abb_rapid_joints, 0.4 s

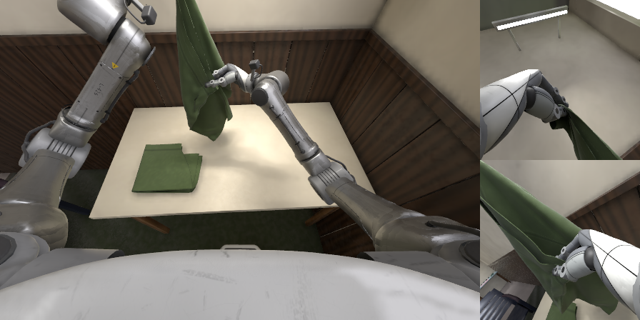R joints 39 12 -27 101 51 -48 65, 677 118 400, -15 94 -29, 99 17 3, 0, tips 17 42 135, 26 54 136, 6 53 136, -11 52 131. L joints 47 44 -23 118 2 -41 54, 720 170 678, 87 -35 -35, -32 13 -94, 0, tips 17 -41 135, 25 -53 135, 9 -55 137, -11 -52 132. Torso joints 857. Base. Camera 127 5 761, 54 0 -84, 1 -100 0
T_ROB_R: MoveAbsJ [38.8,11.8,-26.9,101.3,50.8,-48.5,65.2], vmax, fine, tool0;
T_ROB_R: g_MoveTo 0.0;
T_ROB_R: Set_thumb [17.0,42.0,135.2];
T_ROB_R: Set_index [25.7,54.0,135.7];
T_ROB_R: Set_middle [6.4,53.1,135.8];
T_ROB_R: Set_ring [-11.3,51.5,130.9];
T_ROB_L: MoveAbsJ [46.8,43.8,-22.8,118.2,2.3,-41.3,53.9], vmax, fine, tool0;
T_ROB_L: g_MoveTo 0.0;
T_ROB_L: Set_thumb [16.9,-40.8,135.0];
T_ROB_L: Set_index [25.5,-52.7,135.3];
T_ROB_L: Set_middle [9.2,-54.6,136.8];
T_ROB_L: Set_ring [-11.1,-51.5,131.5];
Set_torso [856.8];
Set_base [0.0,0.0,0.0];

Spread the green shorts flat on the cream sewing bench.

T_ROB_R: MoveAbsJ [38.8,11.9,-26.9,101.3,50.7,-48.5,65.3], vmax, fine, tool0;
T_ROB_R: Set_thumb [22.7,83.0,113.6];
T_ROB_R: Set_index [18.5,30.4,123.4];
T_ROB_R: Set_middle [5.6,40.6,128.9];
T_ROB_R: Set_ring [-11.3,52.5,130.8];
T_ROB_L: MoveAbsJ [46.9,43.8,-22.8,118.3,2.3,-41.4,54.0], vmax, fine, tool0;
T_ROB_L: Set_thumb [21.9,-80.9,114.9];
T_ROB_L: Set_index [18.8,-31.1,124.4];
T_ROB_L: Set_middle [4.9,-40.0,128.7];
Set_base [0.0,-0.3,0.0];
